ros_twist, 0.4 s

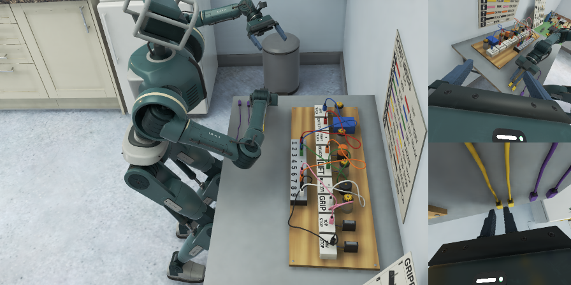R 364 225 33, 3 75 -67, -100 5 1, 18. L 391 377 224, 53 -76 -39, -82 -57 1, 110. Base. Camera 474 -1379 1293, -16 72 -67, 99 12 -11

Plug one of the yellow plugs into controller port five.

right_twist: {linear: {x: 0.002, y: 0.023, z: -0.034}, angular: {x: 0.00, y: 0.00, z: 0.00}}
right_gripper: {position: 0.018}
left_twist: {linear: {x: 0.000, y: 0.000, z: 0.000}, angular: {x: 0.00, y: 0.00, z: 0.00}}
left_gripper: {position: 0.110}
cmd_vel: {linear: {x: 0.000, y: 0.000}, angular: {z: 0.000}}
